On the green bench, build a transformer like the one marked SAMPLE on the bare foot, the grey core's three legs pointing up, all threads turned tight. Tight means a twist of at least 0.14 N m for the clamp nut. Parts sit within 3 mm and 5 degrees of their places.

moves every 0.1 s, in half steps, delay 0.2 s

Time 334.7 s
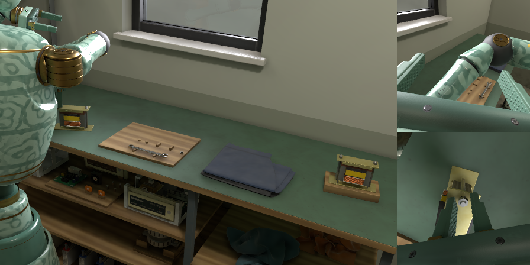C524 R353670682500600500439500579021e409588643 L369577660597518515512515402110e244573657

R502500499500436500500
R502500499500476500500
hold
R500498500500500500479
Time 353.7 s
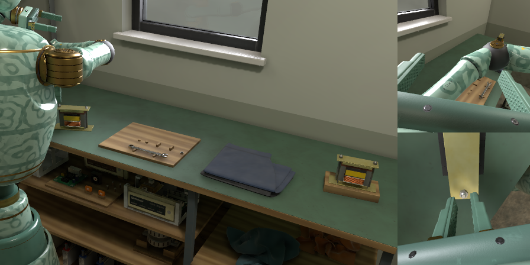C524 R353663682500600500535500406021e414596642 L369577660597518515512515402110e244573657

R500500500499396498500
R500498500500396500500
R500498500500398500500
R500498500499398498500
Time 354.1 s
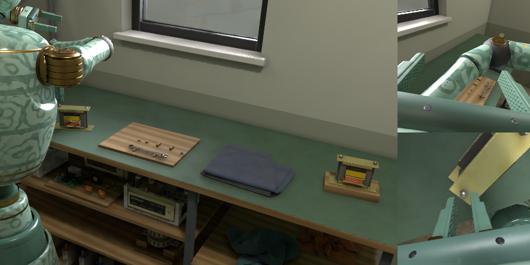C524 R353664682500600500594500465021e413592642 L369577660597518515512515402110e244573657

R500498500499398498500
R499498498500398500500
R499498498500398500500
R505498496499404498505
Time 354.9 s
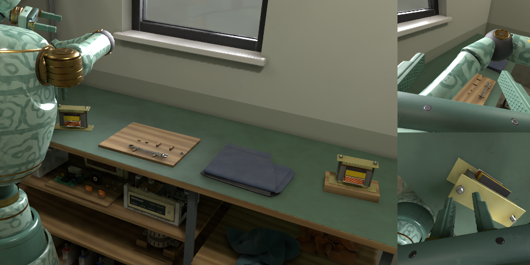C524 R359664680500600500565500576026e418586641 L369577660597518515512515402110e244573657

R590500465500494500500
R596500463499494498500e589496464
R601500462499494498500e588496457
R601500459497494500500
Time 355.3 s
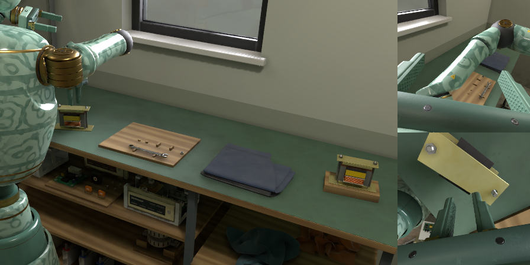C524 R378663674500600501561499580026e436584635 L369577660597518515512515402110e244573657

R601500462497494500500
R601500462499494498500
R602500461500494500500
R602500461500494500500
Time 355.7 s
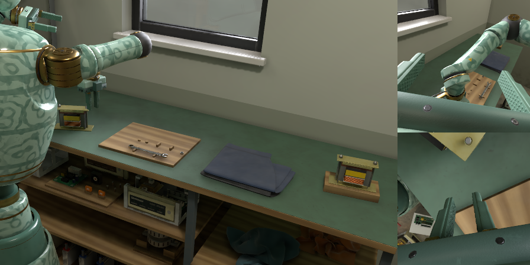C524 R397663667500600500557500582026e450583627 L369577660597518515512515402110e244573657

R602500461497494500500
R601498462497494500500
R599500461499494498500
R601500462499494498500
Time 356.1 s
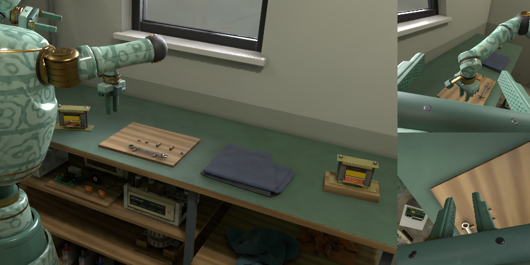C524 R421663659499600500552500585026e468582608 L369577660597518515512515402110e244573657

R602500461499492498500
R602500461499492498500
R599500461499494498500
R599500461499494498500
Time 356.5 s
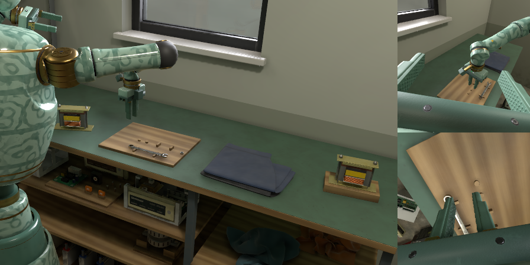C524 R440663652500600500548500588026e475582595 L369577660597518515512515402110e244573657

R601500462499494498500
R601500462500494500500
R601500462500494500500e510526436
R599502461499494498500e507522445
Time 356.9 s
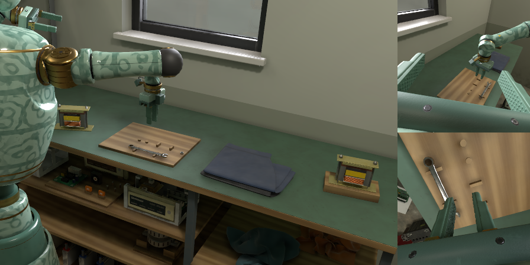C524 R461663645500600500544500590026e480583580 L369577659597518515512515402110e244573657

R595510462499494498500
R587518468499494498500
R565540475499494498500
R541556484
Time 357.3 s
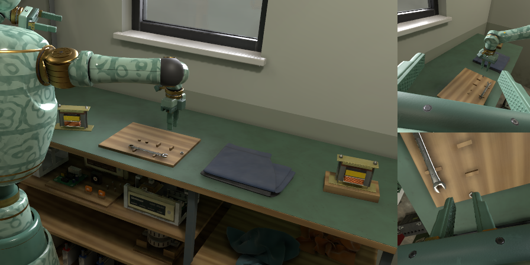C524 R484666637499600500539500592026e481588567 L369577659597518515512515402110e244573657

R519564492500498497500
R506562498
R502556499
R500544500
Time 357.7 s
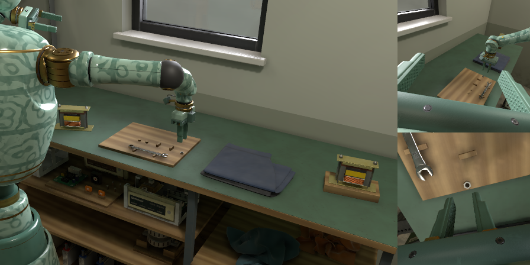C524 R490677635500600500537500593026e481590569 L369577660597518515512515402110e244573657

R500524500
hold
hold
R499498498
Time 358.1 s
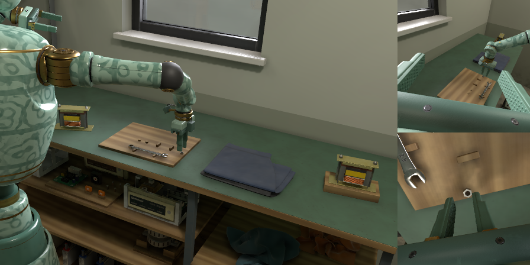C524 R490685635500600500537500593026e481592572 L370577660597518515512515402110e244573657

R500500500500500500497
R502512506500496500500
R503524510500494500500
R502528506
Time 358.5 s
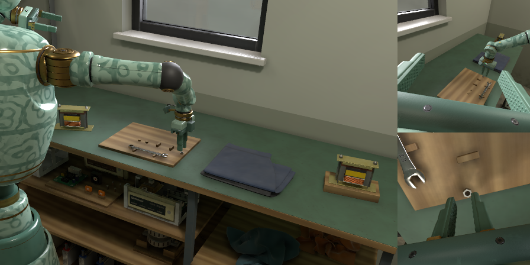C524 R490686636500600500536500593023e481593573 L369577659597518515512516402110e244573657

R501522502
R500510500
hold
hold
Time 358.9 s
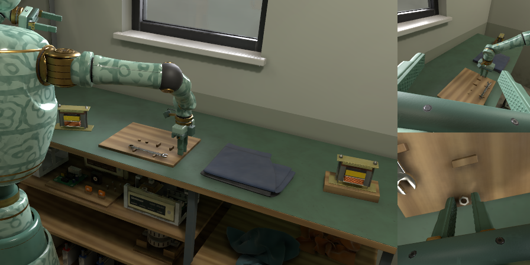C524 R490691637499600500535500594023e480595576 L369577659597518515512515402110e244573657

R500500500500498500477
hold
hold
R499498498
hold
